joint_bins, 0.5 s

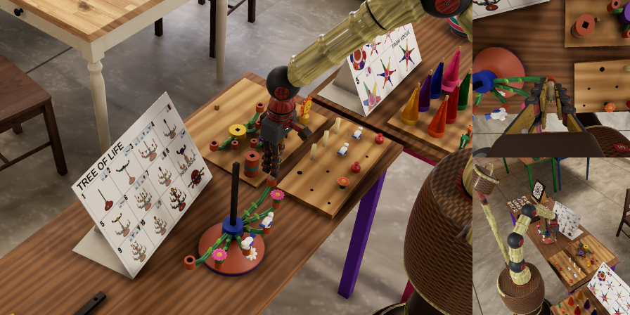R joints -36 14 34 90 -1 41 28, 490 328 177, 1 0 -100, 15 -99 0, 12. Torso joints 272. Base. Camera -284 1311 1387, 49 -53 -69, -71 -71 4

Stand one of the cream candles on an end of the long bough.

128 128 129 129 129 126 127 48 128 128 128 128
